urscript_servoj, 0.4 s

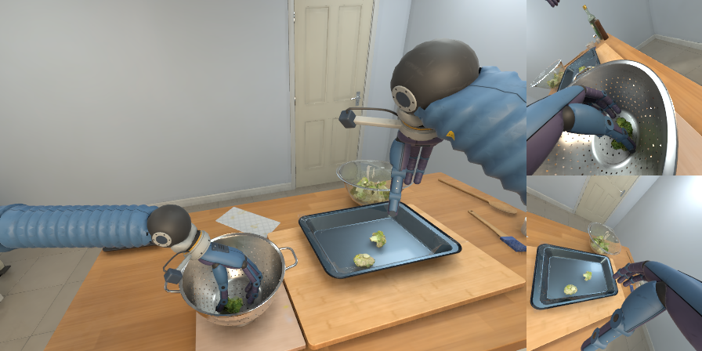R joints 108 26 -65 88 -115 101 -125, 807 -59 312, 0 0 -100, 100 0 0, 116, tips 15 -27 139, 23 111 142, 6 111 142, -11 112 137. L joints 123 66 -109 126 98 -49 23, 595 214 61, -12 -15 -98, -77 64 -1, 56, tips 15 -6 144, 23 -77 142, 6 -77 142, -11 -78 138. Torso joints 257. Camera 335 -81 559, 73 52 -43, 55 -83 -7
servoj([1.8819, 0.4480, -1.1327, 1.5367, -1.9989, 1.7640, -2.1871]) # right
rq_move(0) # right
set_thumb([0.015, -0.027, 0.139]) # right
set_index([0.023, 0.111, 0.142]) # right
set_middle([0.006, 0.111, 0.142]) # right
set_ring([-0.011, 0.112, 0.137]) # right
servoj([2.1499, 1.1434, -1.8992, 2.1916, 1.7077, -0.8611, 0.4072]) # left
rq_move(132) # left
set_thumb([0.015, -0.006, 0.144]) # left
set_index([0.023, -0.077, 0.142]) # left
set_middle([0.006, -0.077, 0.142]) # left
set_ring([-0.011, -0.078, 0.138]) # left
set_torso([0.257])

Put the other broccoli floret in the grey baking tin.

servoj([2.1276, 1.1319, -1.9031, 2.1740, 1.6889, -0.8450, 0.4111]) # left
rq_move(133) # left
set_thumb([0.015, -0.006, 0.143]) # left
set_middle([0.006, -0.076, 0.142]) # left
